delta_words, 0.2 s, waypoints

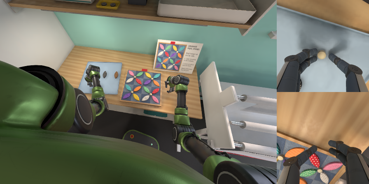R 268 799 451, 0 100 0, 37 0 -93, 29, tips 0 -24 145, 12 23 146, -12 23 147. L -426 859 521, 0 100 0, -99 0 -14, 29, tips 0 24 145, 12 -22 146, -12 -22 147. Base. Camera 882, 0 89 46, 100 0 0

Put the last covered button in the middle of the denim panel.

R right 0 open 1t500500500i500499500m500500500 L right 1 close 9t500495500i500504500m500505500 B500500500
